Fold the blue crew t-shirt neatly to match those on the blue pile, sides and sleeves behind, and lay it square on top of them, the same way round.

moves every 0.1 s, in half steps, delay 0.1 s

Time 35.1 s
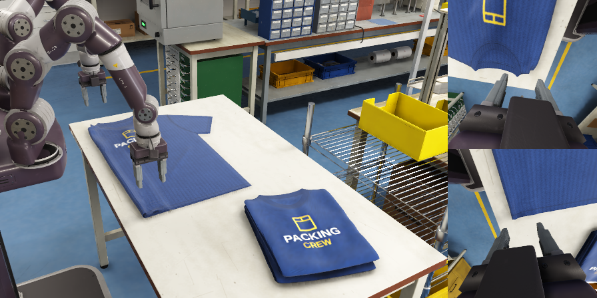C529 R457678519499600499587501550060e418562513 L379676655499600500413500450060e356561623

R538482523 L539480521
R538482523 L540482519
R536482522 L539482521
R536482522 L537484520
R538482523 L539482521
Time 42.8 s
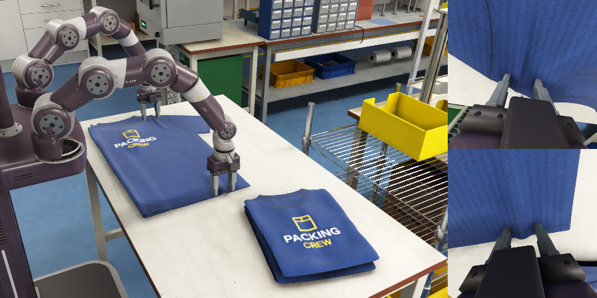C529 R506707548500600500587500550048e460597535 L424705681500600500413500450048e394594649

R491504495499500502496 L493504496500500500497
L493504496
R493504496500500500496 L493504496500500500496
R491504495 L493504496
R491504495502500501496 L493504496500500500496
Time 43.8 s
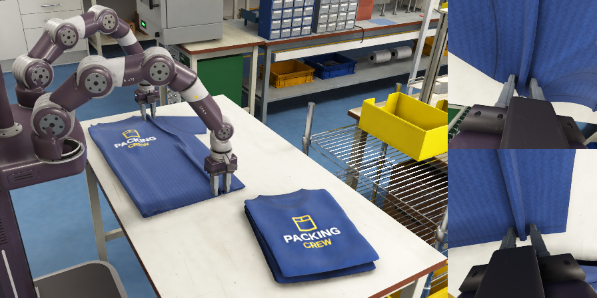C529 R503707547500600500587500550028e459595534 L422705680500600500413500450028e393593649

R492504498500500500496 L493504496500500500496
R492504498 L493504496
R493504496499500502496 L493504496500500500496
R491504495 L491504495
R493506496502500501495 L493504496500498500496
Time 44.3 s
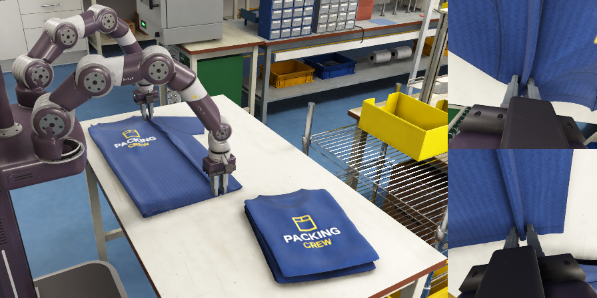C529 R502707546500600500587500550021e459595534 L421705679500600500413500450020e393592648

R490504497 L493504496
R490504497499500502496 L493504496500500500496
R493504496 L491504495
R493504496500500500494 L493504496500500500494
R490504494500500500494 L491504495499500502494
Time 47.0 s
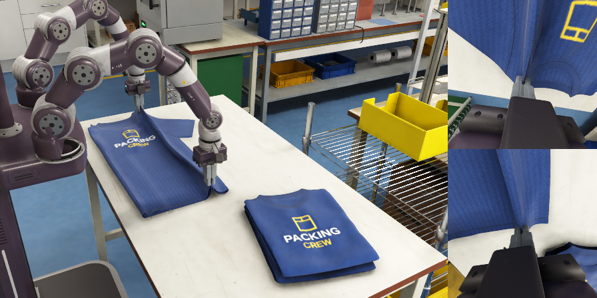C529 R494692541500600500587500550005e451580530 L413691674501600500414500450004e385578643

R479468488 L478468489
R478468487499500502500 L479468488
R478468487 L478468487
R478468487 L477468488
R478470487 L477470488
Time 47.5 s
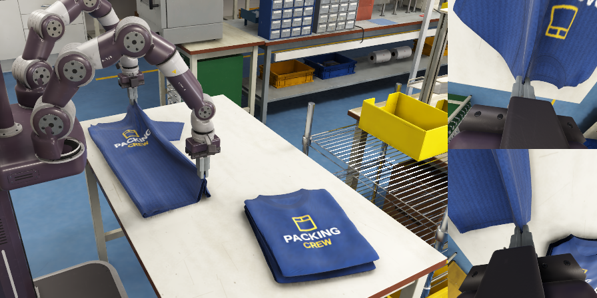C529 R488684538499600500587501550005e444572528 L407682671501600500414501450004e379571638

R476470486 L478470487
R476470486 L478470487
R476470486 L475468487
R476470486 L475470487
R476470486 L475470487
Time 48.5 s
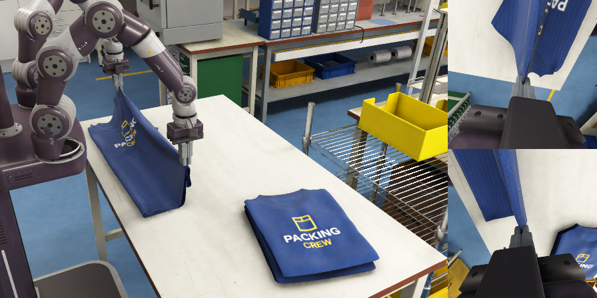C529 R476668530499600500587501550005e429560522 L394667664501600500414500450004e367558627

R474472485 L476470486
R474472485 L473472486
R474474485 L472472485
R472474485 L473472486
R473474483 L472474485
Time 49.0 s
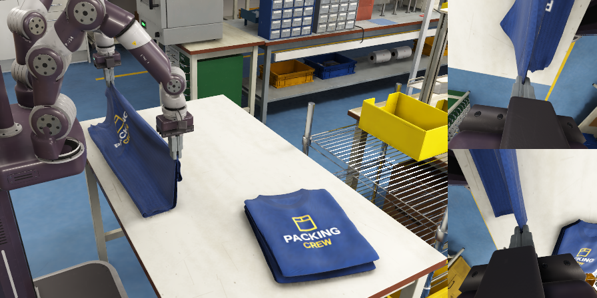C529 R470662527499600500587501550005e419555520 L388660661501600500414501450004e360554620

R473476483 L472476485
R471476482 L473476483
R471476482 L471476482
R471478482 L470478484
R471480482e467486492 L470480484
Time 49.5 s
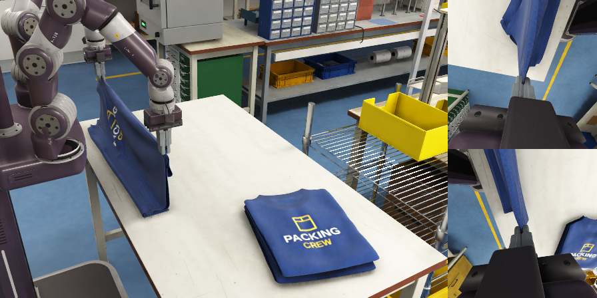C529 R463655523499600500587501550005e409551517 L381654656501600500414501450004e353550612

R473482483 L472480485
R474484485 L473482486
R475486487 L476486486
R481486489500500500500 L479486488
R485490491 L485488491
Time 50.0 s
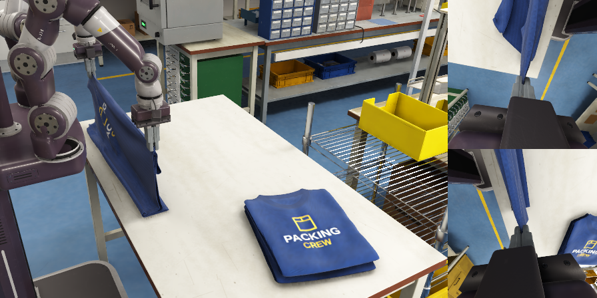C529 R455650518499600500587500550005e401549516 L373649652501600500414501450004e349548605

R486492492 L487492494
R490492494 L489494496
R493494496 L492494498
L497496498
R498498499 L498498499
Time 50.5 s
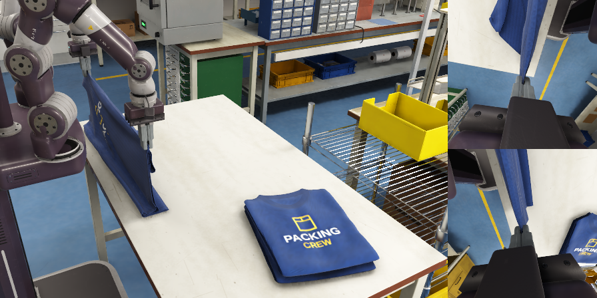C529 R453649517499600500587501550005e398549516 L371648651501600499414500450004e347548603

hold
Re500502500 Le502494504
hold
hold
hold
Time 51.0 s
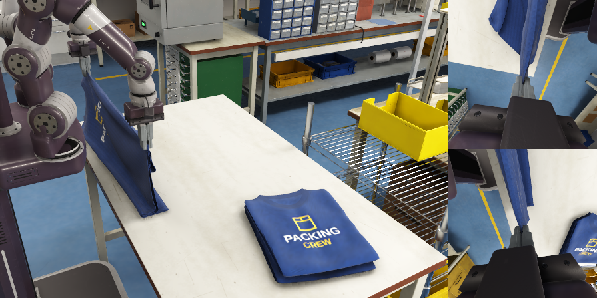C529 R453649517499600500587501550005e398549516 L371648651501600499414500450004e348547603

hold
hold
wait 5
R501500498 L500500500502502501500
R501502498 L500502500
R502506501 L502506501501500503500
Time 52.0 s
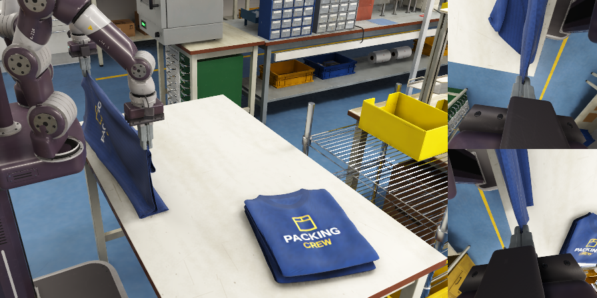C529 R453649517499600500587501550005e398549516 L371648651500600500413500450004e348547603

R503510502e512498500 L503510502
R505514503e521494501 L505514503e505500508
R507518504e525498501 L507516504e509502520
R511520504499500502500 L510520506499500502500e516500528
R513522506 L514522508
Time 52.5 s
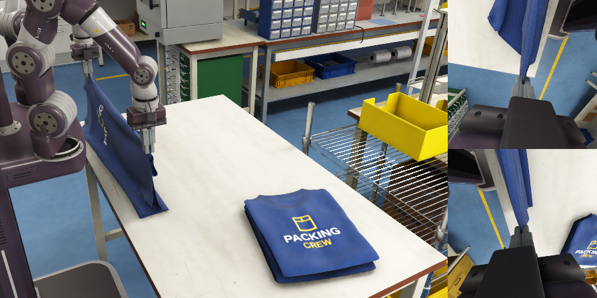C529 R455654518498600500587502550005e404549516 L373653652498600499413498450004e351547608

R515524509497500501500 L515524509499500502500
R517524510 L515524509
R518522509499500502500 L517522510499500502500
R518522509 L517522510
R518522509499500502500 L519524511
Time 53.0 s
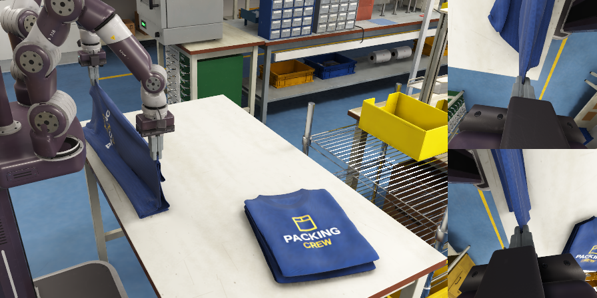C529 R460661521496600498587504550005e414552518 L378660655496600498414496450004e356550617

R518522509 L517524510499500502500
R517522510499500502500 L517522510
R519522511 L517522510501500503500
R520522510499500502500 L519522511
R518520509 L518522509499500502500
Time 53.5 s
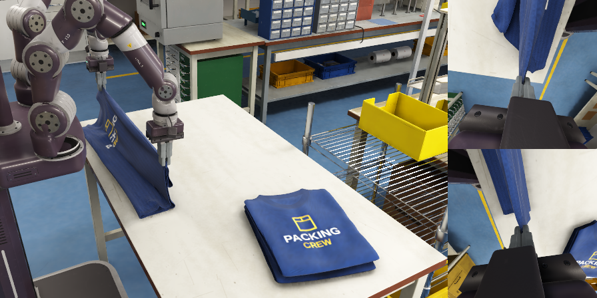C529 R465667524494600497586506550005e424556520 L383666658494600498414494450004e363554624

R518520509499500502500 L518520509
R517522510 L517520510499500502500
R517522510499500502500 L517522510
R520520510 L517522510499500502500
R520520510 L517522510
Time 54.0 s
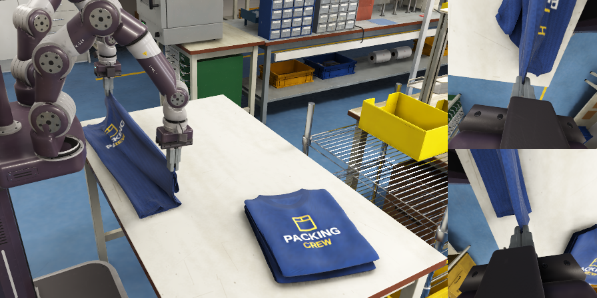C529 R470674527492600496586509550005e432561522 L388672661492600496414491450004e369559631

R518522509499500502500 L517522510
R517522510 L517520510499502502500
R519520511497500501500 L517520510
R520520510 L517522510499500502500
R518520509499500502500 L517522510
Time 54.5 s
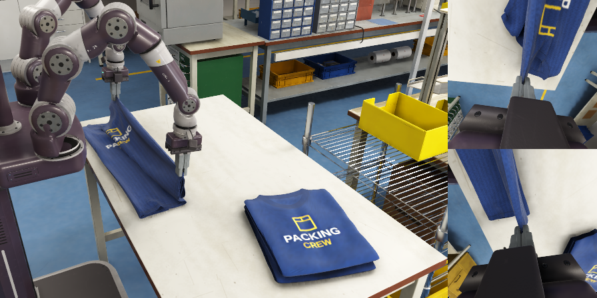C529 R476681530490599494586511550005e440567525 L394679664490599494414489451004e375565636

R518520509 L517520510499500502500
R520520510499500502500 L517520510
R517522510 L519522511501500503500
R517522510 L519522511
R520520510499500502500 L517520510499500502500
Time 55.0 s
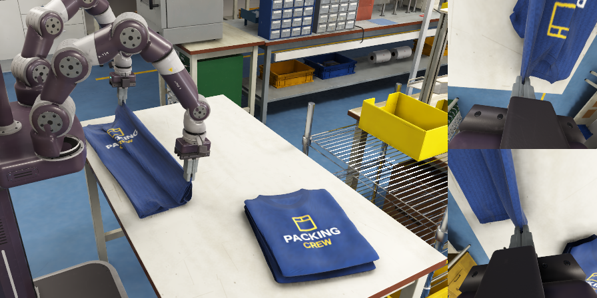C529 R482687533488599493586513549005e446573527 L399686668488599494414486451004e381571640

R520520510 L517520510
R519520511499500502500 L517522510499500502500
R519520511 L518522509
R520520510 L520520510499500502500
R518520509499500502500 L519520511
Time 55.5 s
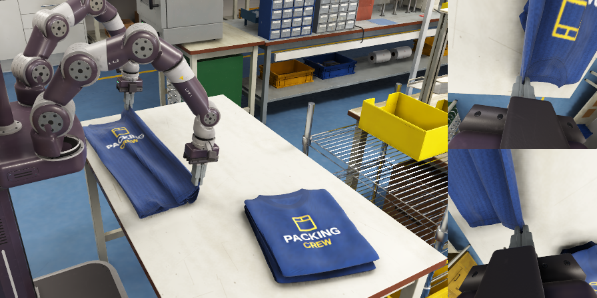C529 R487693536487599493586515549005e452580530 L404691670486599492414484451004e386578644

R517520510 L517520510499500502500
R519520511499500502500 L517520510
R522520511 L519520511499500502500
R522520511499500502500 L519520511
R522518511 L519518511499500502500
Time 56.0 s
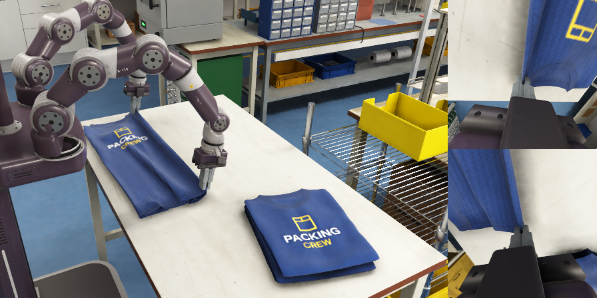C529 R492699539484598491585518549005e457589532 L410697674484598491415482451004e391586648

R522516511 L521516512
R521516512499500502500 L521514512499500502500
R519512511 L519514511
R519510511 L517510510
R515508509500500500500 L515506509502500501500
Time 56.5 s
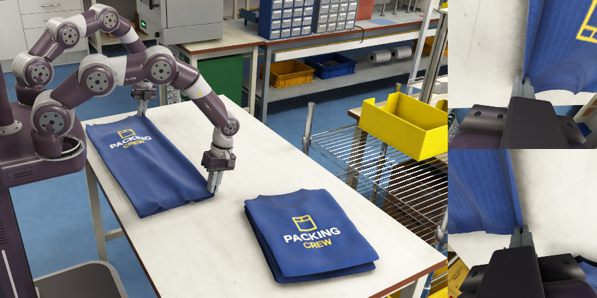C529 R498703543482598490585520549005e461596535 L416702677483598490415480451004e394593650

R513504506 L513504506501500503500
R510502503 L510504503
R505502503 L505502503
R503500502498500499500 L502500504
hold
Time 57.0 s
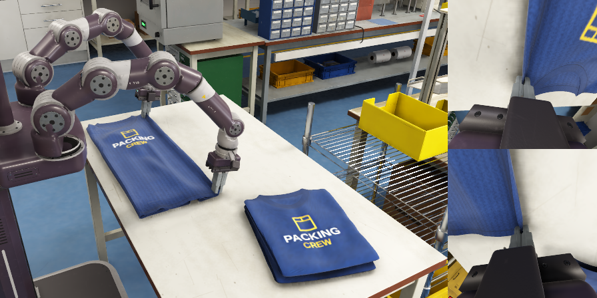C529 R501704544482598490585520549005e462599536 L418703679482598490415479451004e396596650

hold
hold
hold
R498498499500500500525 L498498499500500500526
hold
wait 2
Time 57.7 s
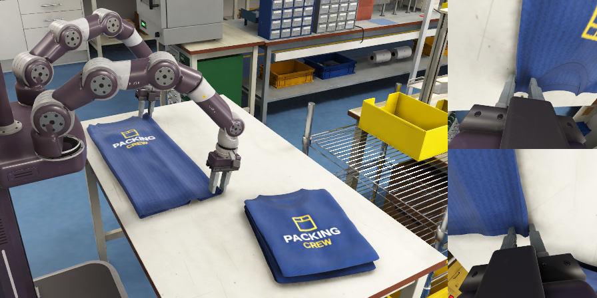C529 R501704544482598490585521549030e462599536 L418703679482598490415479451030e396596650

hold
L501498498498500499500
R500496500 L503496499
R503492502503500499500 L502492501499500497500
R505490503504500498500 L503490502502500497500
R508488502503500495500 L507486504503500495500
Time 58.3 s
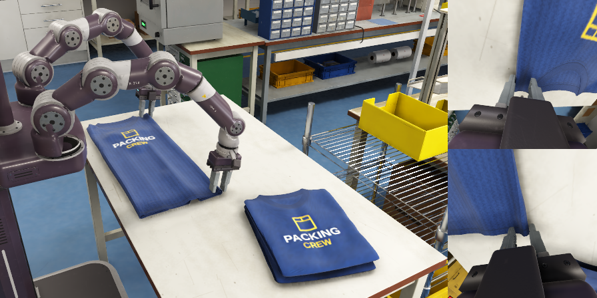C529 R502703545483598491585519549030e462599535 L419702679484598490415481451030e396596650

R510484503503500495500 L510484506504500493500
R510480506504500493500 L512480507504500493500
R509476508505500491500 L513474506505500491500
R509470508505500491500 L511470504505500491500
R506466506505502491500 L508466502505498491500
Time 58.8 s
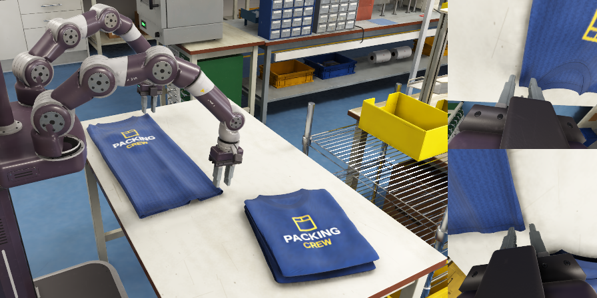C529 R505697547490599495586511549030e460594535 L423695681491599495414489450030e394591649

R504462505503502490500 L505462499505498491500
R498460503503502490506 L505458496505498491505
R492464509504508493500 L502462485504492493500
R485470517503514495500 L498470473503486495500
R481476524502516497500 L494476464502484497500
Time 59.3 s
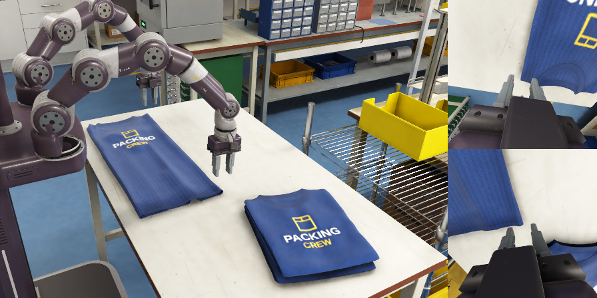C529 R504688549497600498590503544036e455585535 L424687678497600498417497445035e391581644

R476480528501518498505 L494480459501482498506
R474482528501522498500 L495482455499478497500
R473484530501522498500 L492484451499478497500
R473486533500522500500 L492486451500478500500
R473488533500524500506 L492486448500476500506
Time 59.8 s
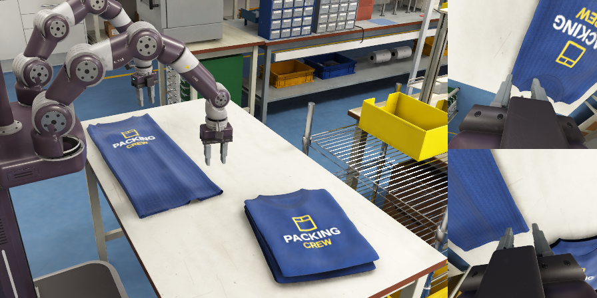C529 R498684558499600499597501526041e450579539 L422682666499600499429499429041e389573636

R473488533500524500500 L493488446500474500500
R470488534500524500500 L494488445498476499500
R469488535500526500500 L492490444498476499500
R469490535502526501506 L491490445500474500505
R469492535502526501500 L492490444500474500500
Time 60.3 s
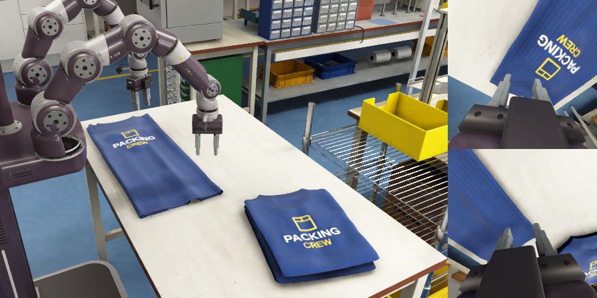C529 R490681569499600500600501499053e445576543 L420680650500600500450500413052e387567627

R469492535500526500500 L493490442498474499500
R469492535500526500500 L492490444497474501500
R469492535500526500506 L492492444497474501506
R468490537500526500500 L493492442498474499500
R468490537500526500500 L491492441500474500500
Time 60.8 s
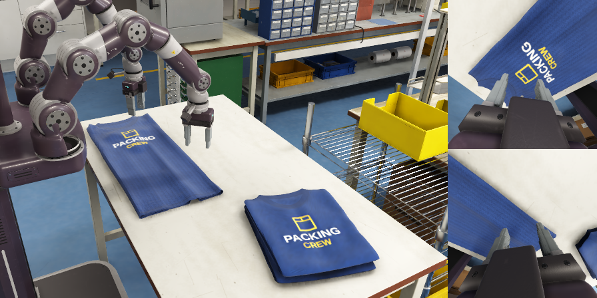C529 R482679579500600499597500474059e440574549 L418678634500600500474500404058e385563618

R469492535502526501500 L491492441500474500500
R469492535502526501506 L491492441498474499506
R468492537500526500500 L491490441497474501500
R468492537500526500500 L493490442497474501500
R468492537500526500500 L491492441498474499500
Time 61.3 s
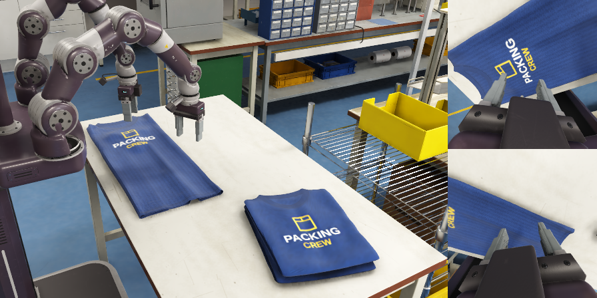C529 R473677589500600500587500451065e435573553 L416676619500600500498500400064e382559609

R468492537502526501506 L491492441498472499506
R468492537502526501500 L491492441497472501500
R468492537500526500500 L492492439497474501500
R470492538500528500500 L492494439497474501500
R470492538500528500505 L491492441497474501506
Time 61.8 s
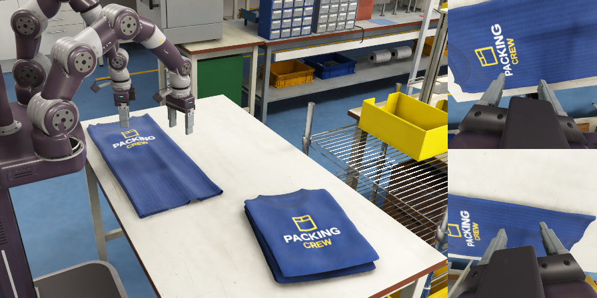C529 R466676599500600500573500432071e430573559 L414674604500600500522500402070e380557601

R469492535502526501500 L491492441500474500500
R469492535502524501500 L491492441500474500500
R473492530500522500500 L493494446497476501500
R476494528500520500500 L495494455497480501500
R481496524500516500500 L496494465497486501500
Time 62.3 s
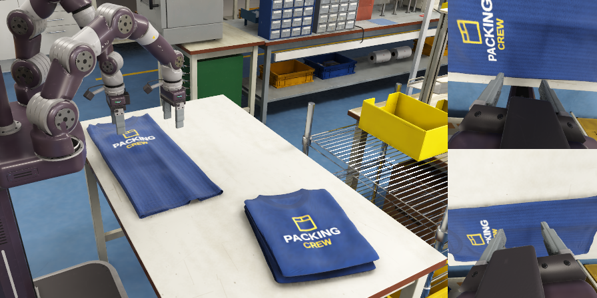C529 R459674608500600500556500417076e426574563 L412673590500600500544500410076e377556594

R485496517502512501504 L496496472498488499504
R489496510502508501500 L496496479498492499500
R492496505500506500500 L497498486500496500500
R496498502 L500498493500498500500
L499498497
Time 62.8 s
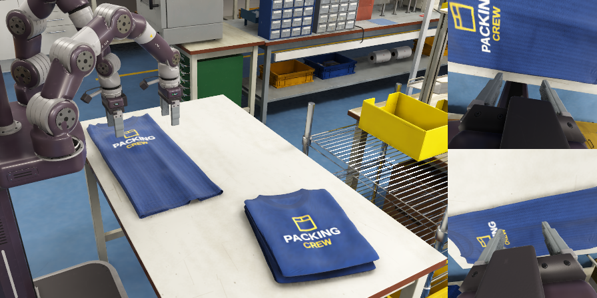C529 R456674611500600500550500413080e425574565 L412672586500600500550500413080e377556592

hold
hold
hold
B492500500
B479500500
B470500500
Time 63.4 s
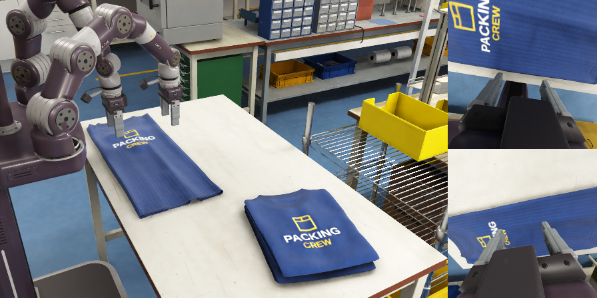C529 R455675610499600500550500413080e421574562 L411672585500600499550500413080e373555590

B473500500
B485500500
hold
hold
hold
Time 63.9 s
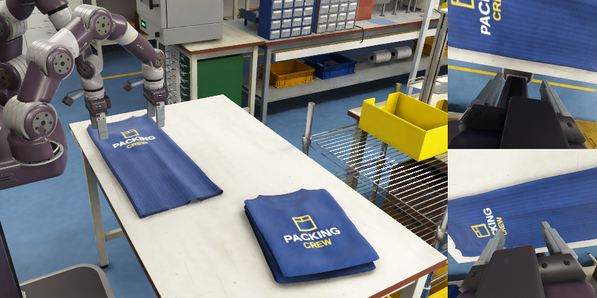C529 R447674605500600500550500413080e415574559 L402672580500600500550500413080e367556587

hold
hold
hold
L500500500
hold
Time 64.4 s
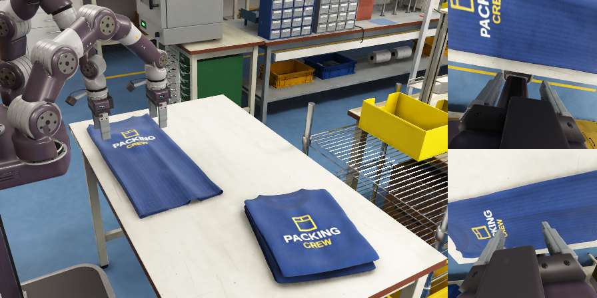C529 R447674605500600500550500413080e415574559 L402672580500600500550500413080e367556587

hold
R498504499e499512497 L500504500e495512501
R500512500 L500514500
R505524503 L505526503
R511536504 L510538506
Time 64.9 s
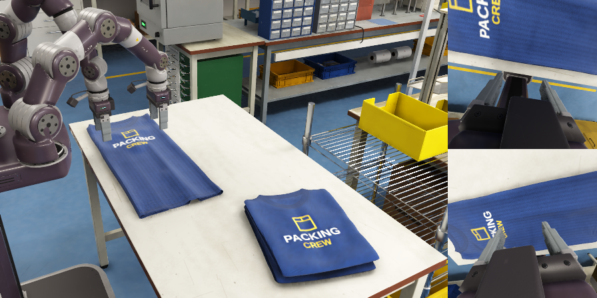C529 R447677606500600500550500413080e416577560 L403675581500600500550500413080e369558587

R513548506 L514548508500498500500
R513550506 L514550508
R512548507501498498500 L512550507
R510548506 L512550507
R511550504 L512550507
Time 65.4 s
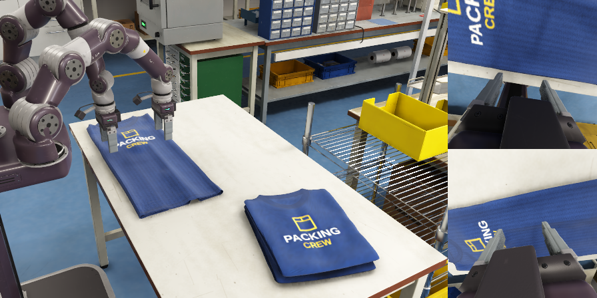C529 R451689608500600500551500414080e421587564 L407688583500600499550500414080e381568586

R513550506 L514550508501498498500
R510546506 L512546507
R509540505 L510542506
R507528504 L507530504
R504518500 L503518502
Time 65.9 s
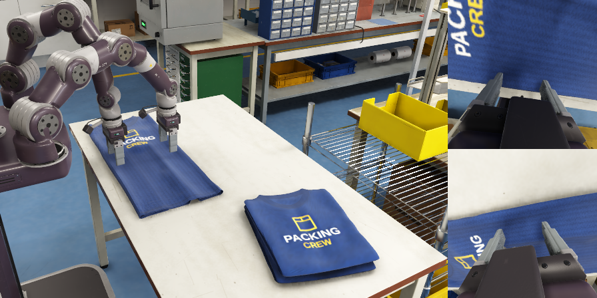C529 R454702609500600500551500414080e424597568 L410701585500600500551500414080e391578587

hold
R498500499 L500500500
hold
hold
hold
R498502499 L498500499
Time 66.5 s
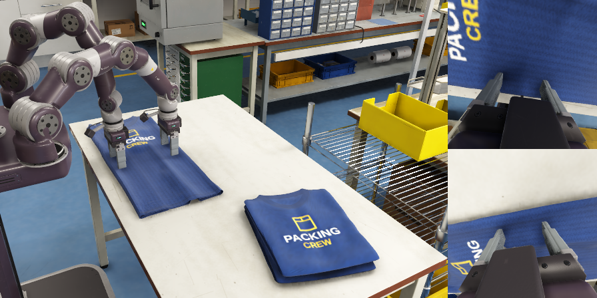C529 R454704609500600500551500414080e424598568 L411702585500600500551500414080e391579587

R498504499 L498502499
R498504499 L498504499
R500504500 L498504499
R500506500 L498504499
R498506499 L498504499
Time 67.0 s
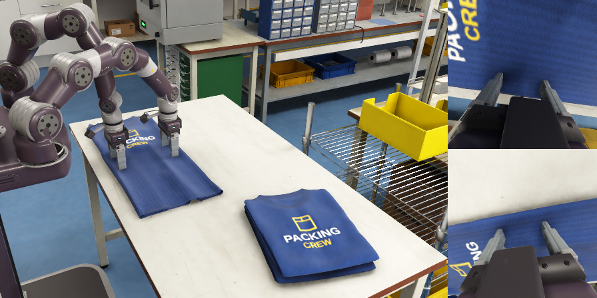C529 R455706609500600500551500414080e425599568 L411704585500600500551500414080e392580587

R498506499 L498504499
R498506499 L498504499
R498504499 L498504499
R498504499 L498504499
R498506499 L498504499
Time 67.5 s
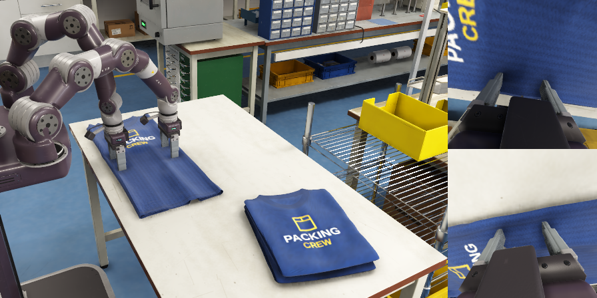C529 R455707609500600500551500414080e425600569 L411705585500600500551500414080e393581587

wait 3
R498504499 L498504499
hold
hold
R498504499500500500496 L498504499500500500496
hold
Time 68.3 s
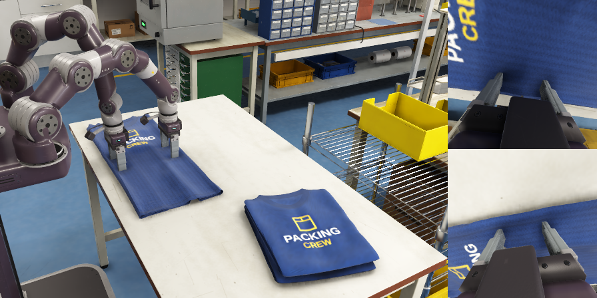C529 R455707609500600500551500414080e425600569 L411705585500600500551500414080e393581587

L498504499500500500497
hold
R498504499500500500496 L497504501500500500497
hold
R496506500500500500497
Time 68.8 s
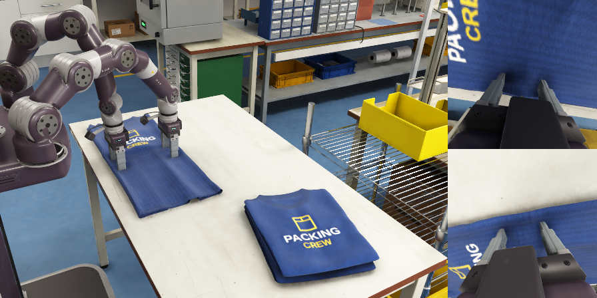C529 R455707610500600500551500414073e425600569 L411705585500600500551500414071e393581587

hold
R497504498500500500497 L497502501500500500497
L497504501
L497504501500500500497
hold
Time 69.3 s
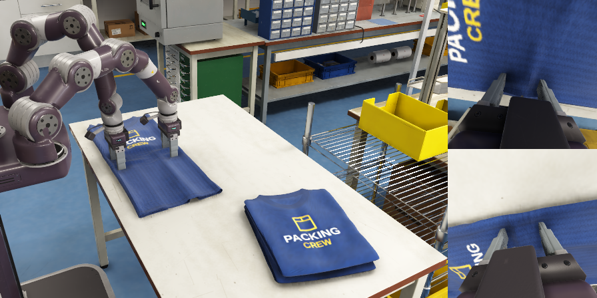C529 R455707610501600500551500414067e425600569 L411705586500600500551500414066e393581587

R498506499499500502497 L497504501500500500497
R497504501
hold
hold
R497506498
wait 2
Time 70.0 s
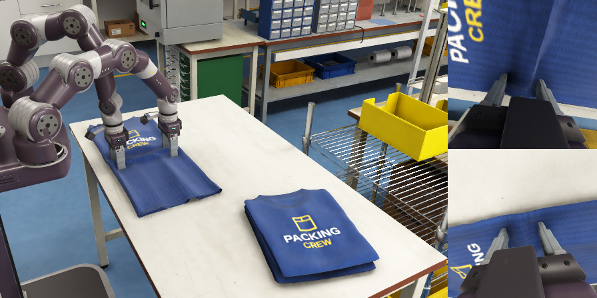C529 R454707610500600500551500414064e425600569 L411705586500600500551500414063e393581587

R497504498
hold
hold
R498506499
hold
hold
hold
R497504498
hold
hold
R497506498
hold
hold
L497506501
hold
L497504501
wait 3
R498504499
hold
R497506498
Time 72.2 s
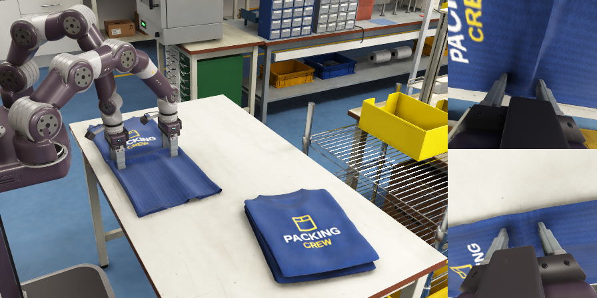C529 R454707610500600500551500414064e425601569 L411705586500600500551500414063e393581587

hold
hold
hold
hold
hold
hold
hold
L497502501
L497504501
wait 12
R497504501500500500496 L497504501500500500497
hold
R496506500
R497506498500500500497
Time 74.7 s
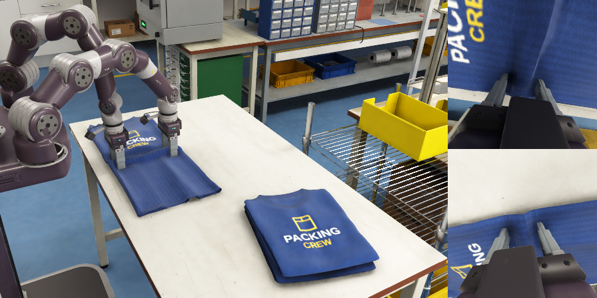C529 R454707610500600500551500414061e425600569 L411705586500600500551500414060e393581587

hold
hold
R497506498500500500497 L497504501500500500496
hold
hold
